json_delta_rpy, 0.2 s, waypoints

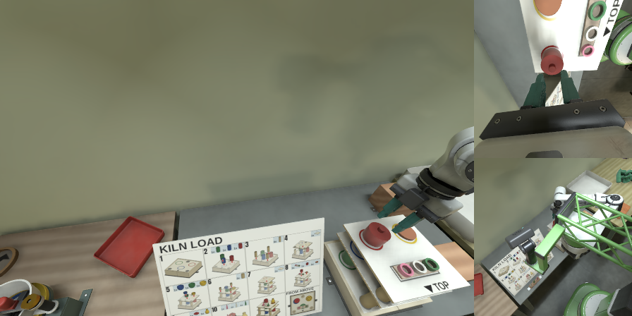R 613 -275 1070, 0 17 -99, -100 1 0, 31. Base. Camera 522 169 1485, 71 -23 -67, -31 -95 0

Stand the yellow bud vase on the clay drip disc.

{"arm": {"position": {"x": -0.1, "y": 0.0, "z": -0.2}, "rotation": {"roll": 0.0, "pitch": -0.1, "yaw": 0.0}}, "base": {"forward": -7.4, "left": -4.9, "turn_left": 0.0}}
